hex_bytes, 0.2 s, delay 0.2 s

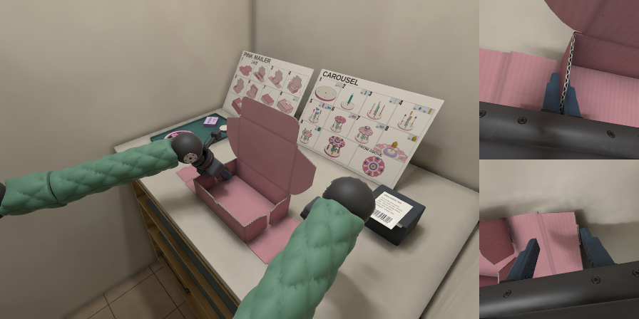R 171 539 412, -7 94 34, 62 30 -72, 60. L -58 566 698, 48 79 38, 62 0 -78, 2. Base. Camera 589, -2 58 81, 100 3 0

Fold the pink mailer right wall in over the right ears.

8396887038008008007597FF7FA800800800800FFF800800800
